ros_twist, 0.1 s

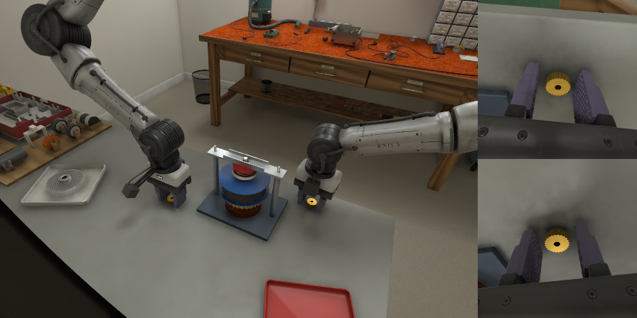R 207 -127 18, 0 1 -100, 22 -98 0, 40. L -19 148 16, 0 0 -100, -11 99 0, 40. Base. Camera 494 321 531, -62 -50 -61, -64 77 2

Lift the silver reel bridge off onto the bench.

right_twist: {linear: {x: -0.004, y: 0.012, z: 0.106}, angular: {x: 0.00, y: 0.00, z: -0.13}}
right_gripper: {position: 0.046}
left_twist: {linear: {x: 0.000, y: -0.001, z: 0.098}, angular: {x: 0.00, y: 0.00, z: 0.00}}
left_gripper: {position: 0.040}
cmd_vel: {linear: {x: 0.000, y: 0.000}, angular: {z: 0.00}}
